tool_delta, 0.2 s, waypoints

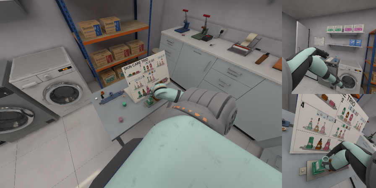R 74 564 434, -18 98 1, 9 0 100, 9, tips 13 24 104, 13 54 105, 6 37 57. L -517 186 -223, -9 46 88, 91 40 -12, 81, tips 13 10 103, 18 -89 104, 3 -89 105. Base. Head -49 51. Camera 657, 0 78 63, 100 -1 0

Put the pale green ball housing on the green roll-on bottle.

R502500500500501501491t501504499i501496499m500500500 L500500500 B500500500 E500500
